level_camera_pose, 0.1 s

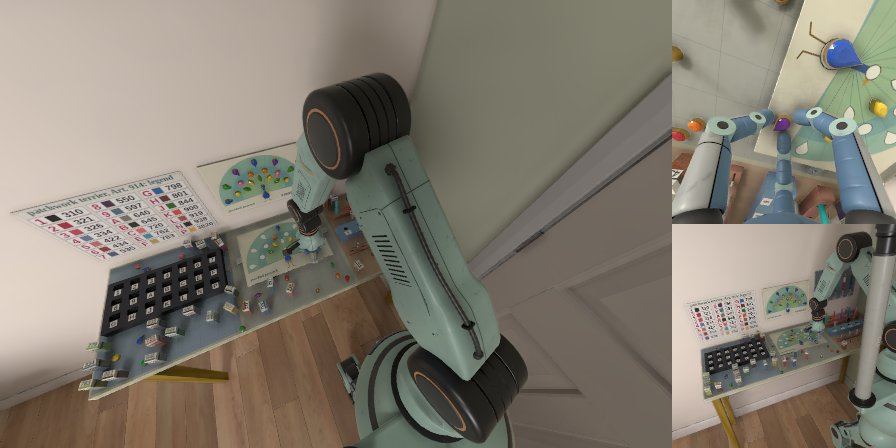R -83 708 388, 0 100 0, -24 0 97, 27, tips 0 -22 146, 19 11 147, -18 11 147. Base. Camera 1532, 0 81 59, 100 0 0
R479677347500600500476500597027t500500500i500500500m500500500 B500500500

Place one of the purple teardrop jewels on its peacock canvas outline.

R479678347500600500476500597027
